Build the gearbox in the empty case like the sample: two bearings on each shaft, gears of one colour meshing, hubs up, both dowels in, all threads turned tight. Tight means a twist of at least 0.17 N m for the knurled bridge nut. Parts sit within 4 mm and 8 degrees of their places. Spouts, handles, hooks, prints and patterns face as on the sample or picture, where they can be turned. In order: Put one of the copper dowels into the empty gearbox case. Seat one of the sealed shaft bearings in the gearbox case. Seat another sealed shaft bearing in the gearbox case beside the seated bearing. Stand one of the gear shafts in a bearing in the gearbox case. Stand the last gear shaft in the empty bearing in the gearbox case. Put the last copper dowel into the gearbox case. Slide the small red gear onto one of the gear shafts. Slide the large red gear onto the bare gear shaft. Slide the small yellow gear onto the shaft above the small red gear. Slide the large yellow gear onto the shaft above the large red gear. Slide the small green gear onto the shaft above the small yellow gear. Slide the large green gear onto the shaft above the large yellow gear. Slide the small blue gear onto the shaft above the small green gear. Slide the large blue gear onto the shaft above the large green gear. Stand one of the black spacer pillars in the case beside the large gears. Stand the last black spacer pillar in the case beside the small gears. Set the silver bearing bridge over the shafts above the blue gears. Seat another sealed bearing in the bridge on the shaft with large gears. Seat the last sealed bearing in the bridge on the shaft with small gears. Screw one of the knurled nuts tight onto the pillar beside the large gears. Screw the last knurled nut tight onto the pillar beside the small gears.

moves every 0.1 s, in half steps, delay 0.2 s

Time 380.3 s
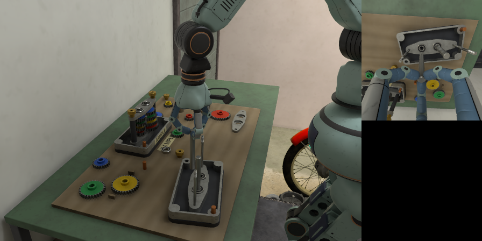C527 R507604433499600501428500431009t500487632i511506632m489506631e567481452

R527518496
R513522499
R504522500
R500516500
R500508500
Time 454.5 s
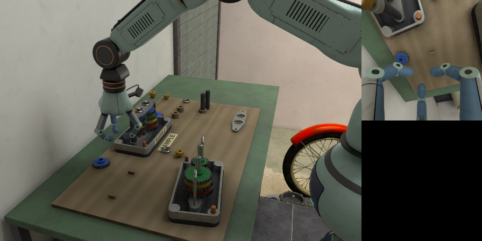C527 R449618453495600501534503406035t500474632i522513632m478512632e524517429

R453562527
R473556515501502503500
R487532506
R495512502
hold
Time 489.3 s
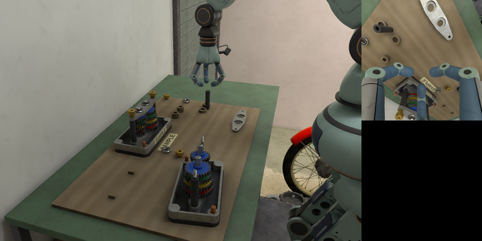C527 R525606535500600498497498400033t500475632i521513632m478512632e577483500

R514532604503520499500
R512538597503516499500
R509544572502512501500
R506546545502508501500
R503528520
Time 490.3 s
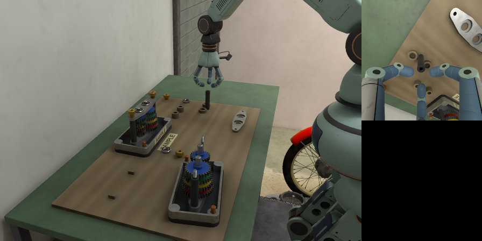C527 R528619564500600499480499402033t500475632i521513632m478512632e574498518

R497544501502502501500
R499548502
R500538500
R500520500
R500506500
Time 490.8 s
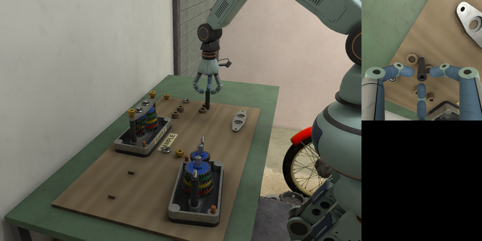C527 R528629564500600500479500402033t500475632i521513632m478512632e571504520

hold
hold
Rt500506500i496497500m504498500
hold
Ri496497500
Rt500503500i496498500m504498500
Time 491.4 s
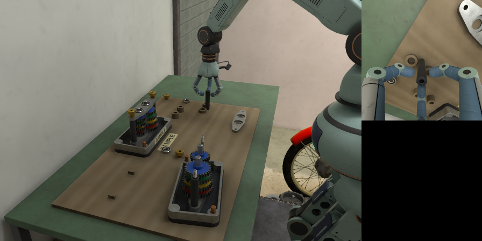C527 R528629564499600500479500402027t500479633i519511633m481511632e571504520

Rt500503500i496498500m504498500
Rt500503500i496498500m504498500
Rt500504500i496498500m504498500
Rt500504500i496498500m504498500
Rt500500499i499499499m501500499
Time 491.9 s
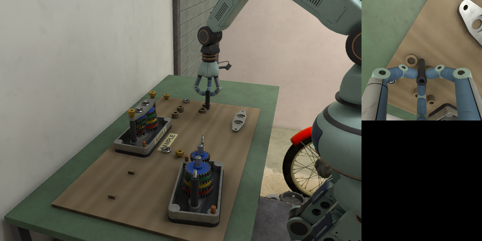C527 R528629564499600500479500402016t500484633i513508633m486508633e571504520

Rt500502497i495497496m504498496
Rt500505496i492495493m507496494
Rt500506496i491495493m508495494
R498498499i492496495
R499488497m508496496
R499474491
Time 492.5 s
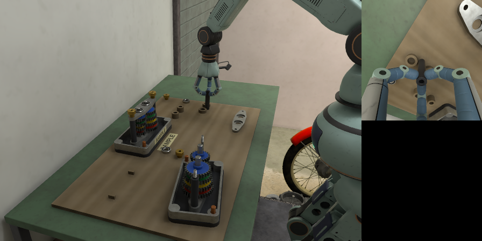C527 R528629564499600500479500402014t500485632i512507632m487507631e571504520

R497458473
R493446450
R490444425
R490448408
R489456401
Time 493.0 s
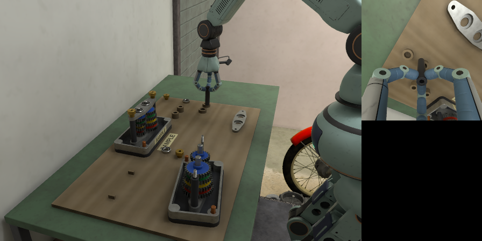C527 R527620556499600500479500402014t500485631i513507632m487507632e573494512

R488462397
R489466395498498499500
R489470395
R487472394
R487474394
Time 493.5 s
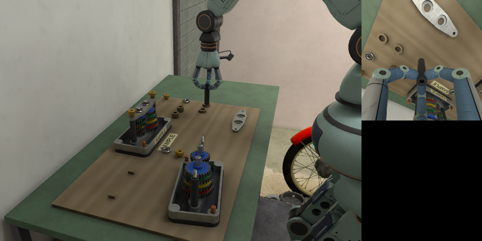C527 R524609528499600500480500402014t500485631i513507632m487507632e576481495

R487476394
R488478392500498500500
R487478394
R488478392
R486476392
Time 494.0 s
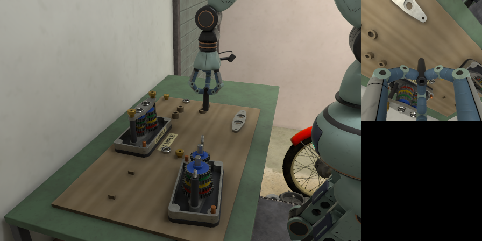C527 R521602498499600501481501402014t500485631i513507632m487507632e578475480

R486476392
R488476392498498499500
R487478394
R486478396
R486478396
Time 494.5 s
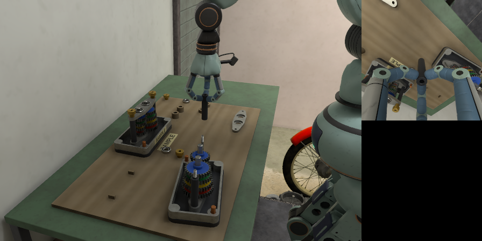C527 R517596468499600501481501402014t500485631i513507632m487507632e580472468

R489482412t500504498i492495494m508496494
R492486433
R497492464
hold
R500500500
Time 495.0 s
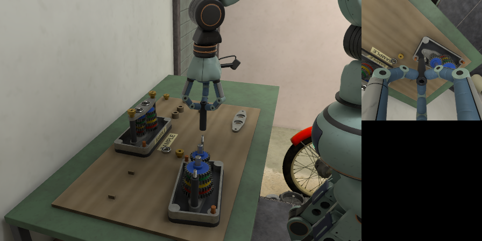C527 R514591445499600501481500402014t500485632i513507632m487507631e580473460

hold
R500502500
R500512500500498500500
R500522500501498498500
R500522500
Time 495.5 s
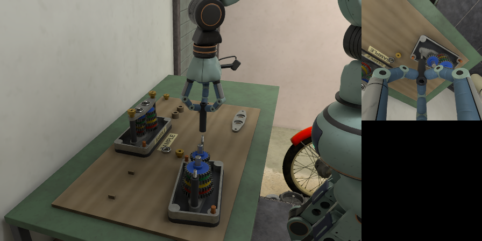C527 R514592444499600500482500402014t500484632i513507632m487507631e579473460

R500518500
R502510501
hold
hold
hold
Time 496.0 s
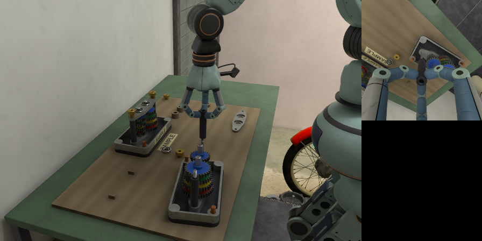C527 R515597444500600500482500402014t500484632i513507632m487507631e577475459

R500520500
R500544500
R500566500
R500578500
R500576500
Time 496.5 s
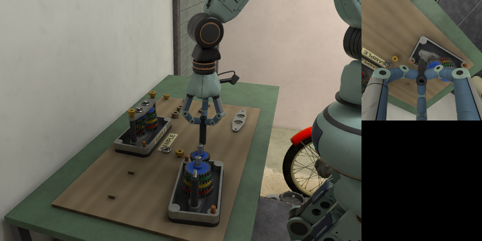C527 R514605444500600500482500402014t500484632i513507632m487507631e572479458

R500564500
R500546500
R500530500
R500512500
hold
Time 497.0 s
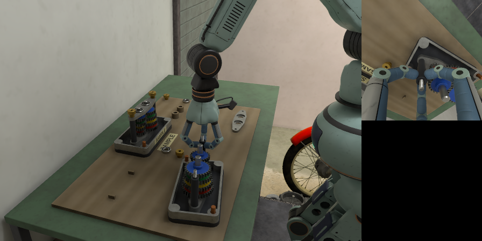C527 R514621444500600500482500402014t500484632i513507632m487507631e563487457

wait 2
Rt500504498i493497496m505497496
Rt500501499i498499499m502499499
R500496500t500499500i501500500m499500500
R500492500t500497500i503501500m498502500
R500478500t500496500i504502500m497502500
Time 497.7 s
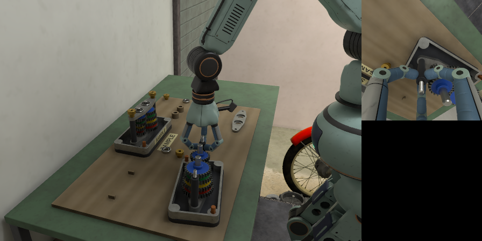C527 R514621444500600500482500402015t500484632i513507632m487507632e563488457

R500460500
R502440501m498501500
R502430501t500499500i501502500m498501500
R500436500
R500452500i501501500m499501501
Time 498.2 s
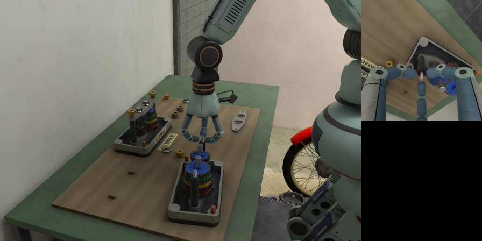C527 R514611444500600500482500402023t500480632i517509632m483509632e570480458

R500474500
hold
R498500499
hold
hold
